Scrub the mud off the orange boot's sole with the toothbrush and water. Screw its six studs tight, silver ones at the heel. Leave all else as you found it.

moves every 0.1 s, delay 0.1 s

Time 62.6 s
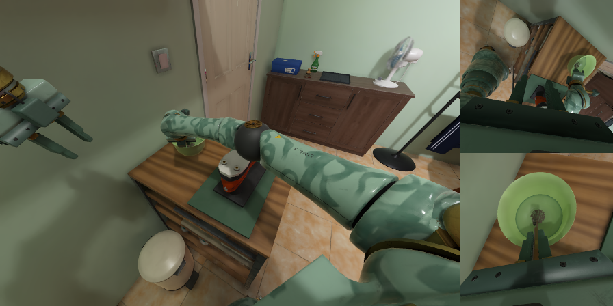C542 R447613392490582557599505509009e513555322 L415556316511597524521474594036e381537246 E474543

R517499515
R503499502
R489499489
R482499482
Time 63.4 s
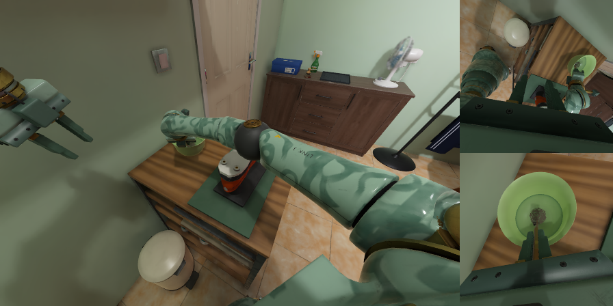C542 R448613393490582557599505509009e513554323 L415556316511597524521474594036e381538246 E474543

R517500515
R504500502
R490499490
R490498490
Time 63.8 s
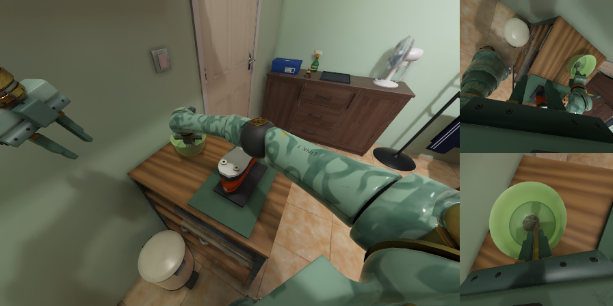C542 R451614395490582557599506510009e515554324 L415556316511597524521474594036e381538246 E474543

R496499495
hold
hold
R501484497
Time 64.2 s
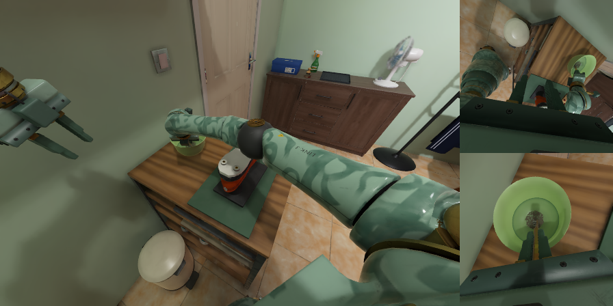C542 R449613394490582557599506510009e514554323 L415556316511597524521474594036e381538246 E474543

R501468494
R502458492e515475511
R502455490
R503453489
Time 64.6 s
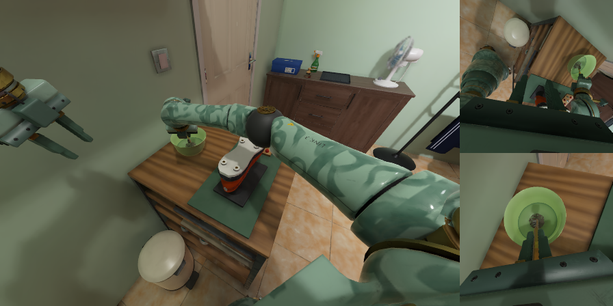C542 R449598391490581557599506510009e520545328 L415556316511597524521474594036e381538246 E474543

R505454488499500501500 L502499501
R512454482498500503500 L511500509
R519457475497499505500 L523500518
R527461470497499508500e550476511 L533500527
